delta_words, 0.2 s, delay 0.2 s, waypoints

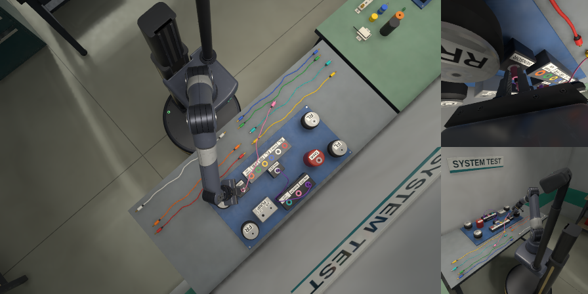R 95 1299 -23, 56 83 6, -12 0 99, 15. Base. Camera 1370, 0 99 14, 100 0 0

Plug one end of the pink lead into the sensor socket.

R right 0 tipaway 1 open 11 B500501500
